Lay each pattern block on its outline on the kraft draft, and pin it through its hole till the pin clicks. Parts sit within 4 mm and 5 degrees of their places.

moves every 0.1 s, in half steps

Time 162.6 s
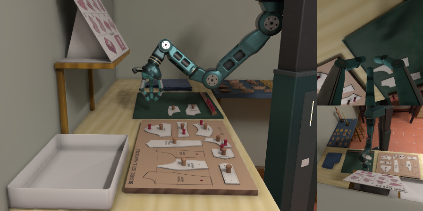C515 R492593626500600500586500551025t500479652i518510653m482510652e562571626

B500500430
B500500437
B500500445
B500500453
R499500498 B500500461
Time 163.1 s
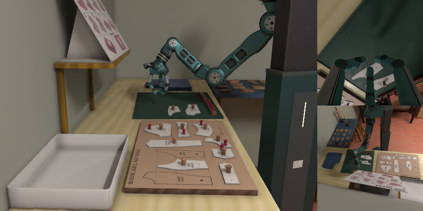C515 R500593653500600500594500533025t500479652i518510653m482510652e569571640

B500500470
R500500497500498500500 B500500480
R500500497 B500500491
B496500496
R499500499 B488500493
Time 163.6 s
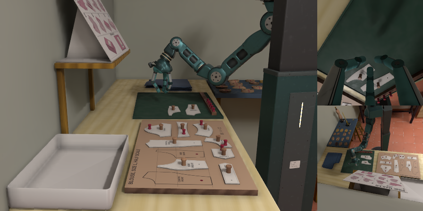C515 R505593663500600500597500526025t500479652i518510653m482510652e572571643

B477500485
B465501476
B455501469
R503496497 B446502464
R501498499 B439502460
